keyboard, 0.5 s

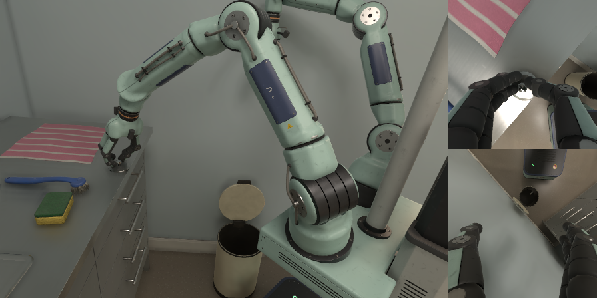R 192 236 1240, 0 100 0, -71 0 -71, 152, tips 0 -92 177, 15 90 178, -15 90 178. L -314 500 850, -30 94 16, 73 12 67, 7, tips 0 15 174, 15 -10 174, -15 -19 177. Camera 1442, 4 46 89, 100 -9 0

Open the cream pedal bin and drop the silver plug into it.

L> x7 thumb 0 -1 0 index 0 2 0 middle 0 3 -1
